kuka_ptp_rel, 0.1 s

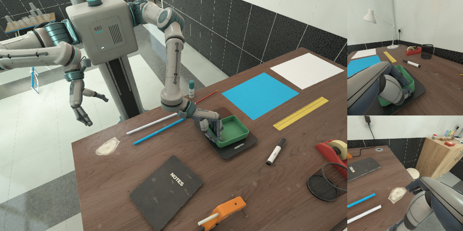R joints 118 75 67 139 35 98 -79, 463 -191 133, 23 41 -88, 58 -79 -21, 93, tips 15 -10 122, 21 103 119, 4 105 123, -13 105 119, -28 101 98. L joints 100 6 46 54 41 77 -51, 778 148 58, 60 -3 -80, -24 -96 -14, 0, tips 16 -40 122, 21 -54 121, 4 -51 123, -12 -49 120, -28 -51 106. Torso joints 667. Camera 1042 -136 624, -60 28 -75, 50 86 -8

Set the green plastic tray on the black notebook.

R: PTP_REL {A1 -0.05, A2 -0.22, A3 0.01, A4 -0.14, A5 0.03, A6 0.00, A7 0.08}
L: PTP_REL {A1 1.57, A2 0.74, A3 0.94, A4 2.95, A5 -0.38, A6 -2.73, A7 -0.65}
